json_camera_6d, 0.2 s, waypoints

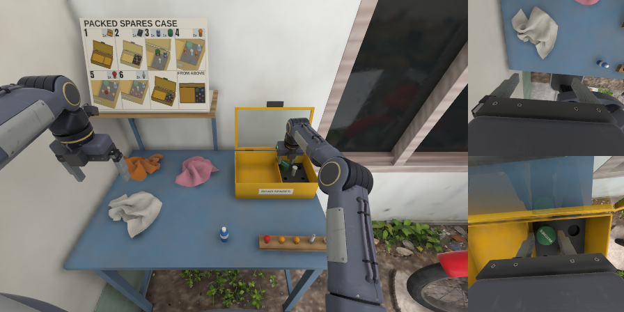R 239 24 917, 0 59 81, 100 -1 0, 47. L -344 53 519, 0 75 66, 100 -1 1, 110. Base. Head 0 41. Camera 696, 0 -75 -66
{"right": {"position": [0.239, 0.024, 0.917], "rotation": [-0.010, -0.808, 0.590, 1.000, -0.010, 0.004], "gripper": 0.047}, "left": {"position": [-0.344, 0.053, 0.519], "rotation": [-0.007, -0.661, 0.750, 1.000, -0.005, 0.005], "gripper": 0.110}, "base": [0.000, 0.000, 0.000], "head": [0.001, 0.722]}

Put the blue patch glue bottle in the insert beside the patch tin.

{"right": {"position": [0.240, 0.010, 0.894], "rotation": [-0.010, -0.807, 0.591, 1.000, -0.010, 0.003], "gripper": 0.047}, "left": {"position": [-0.344, 0.053, 0.519], "rotation": [-0.007, -0.661, 0.750, 1.000, -0.005, 0.006], "gripper": 0.110}, "base": [0.000, 0.000, 0.000], "head": [0.001, 0.722]}
